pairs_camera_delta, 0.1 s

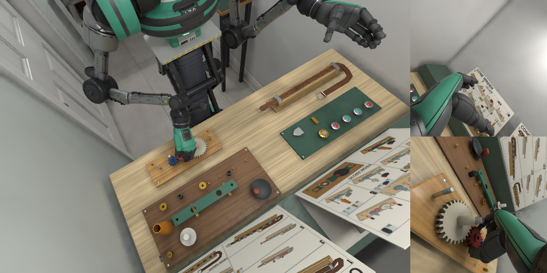R -89 70 787, -35 58 74, 51 78 -37, 26, tips 16 18 124, 15 73 125, 6 45 63, -10 43 56, -22 41 51. L 368 -247 493, -10 93 -36, -99 -4 15, 96, tips 15 12 123, 21 -106 124, 4 -106 125, -13 -107 122, -28 -104 102. Base. Camera 770, -9 -41 -91

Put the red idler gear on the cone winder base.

R: position x=+1 y=-1 z=+0 rotation rx=-0.1 ry=-0.4 rz=+0.2 grip=-15 thumb thumb_x=+2 thumb_y=+16 thumb_z=-3 index index_x=+2 index_y=-15 index_z=-3 middle middle_x=+0 middle_y=+0 middle_z=+0 ring ring_x=+0 ring_y=+0 ring_z=+0 little little_x=+0 little_y=+0 little_z=+0 | L: position x=+0 y=+0 z=+0 | base forward=+0 left=+0 turn_left=+0.0
